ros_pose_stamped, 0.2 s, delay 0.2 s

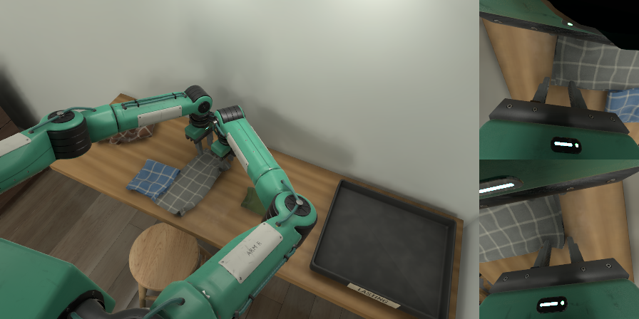R 699 -147 28, -1 7 -100, 93 -37 -4, 34. L 731 -57 31, -6 -6 -100, -93 38 3, 39. Base. Camera 85 -393 927, 57 18 -80, 31 -95 0
right_pose: {position: {x: 0.6992, y: -0.1468, z: 0.0281}, orientation: {x: -0.826, y: -0.562, z: -0.014, w: 0.034}}
right_gripper: {position: 0.0337}
left_pose: {position: {x: 0.7309, y: -0.0571, z: 0.0309}, orientation: {x: 0.558, y: -0.829, z: 0.007, w: 0.041}}
left_gripper: {position: 0.0391}
base: {forward: 0.0000, left: 0.0000, turn_left: 0.000}

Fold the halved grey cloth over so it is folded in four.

right_pose: {position: {x: 0.7017, y: -0.1440, z: 0.0118}, orientation: {x: -0.826, y: -0.561, z: -0.017, w: 0.039}}
right_gripper: {position: 0.0367}
left_pose: {position: {x: 0.7340, y: -0.0559, z: 0.0127}, orientation: {x: 0.558, y: -0.828, z: 0.006, w: 0.043}}
left_gripper: {position: 0.0421}
